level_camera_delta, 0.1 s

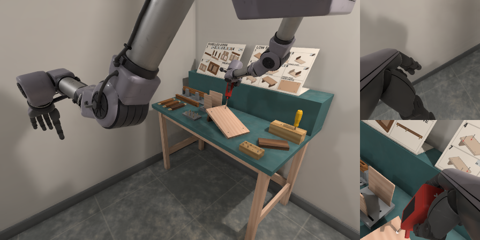R 329 422 1236, -19 96 21, 58 -6 81, 35, tips 5 20 123, 22 68 125, 5 72 125, -12 43 56, -28 40 51. L -474 334 582, 0 100 0, 70 0 -72, 96, tips 15 12 123, 26 -105 124, 5 -106 125, -16 -106 122, -40 -102 103. Base. Camera 669, -2 47 88, 100 4 0

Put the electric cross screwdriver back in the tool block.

R501517492499503500485t513536489i499486495m500483495r500500500l500500500 L499500497500500500500 B500500500
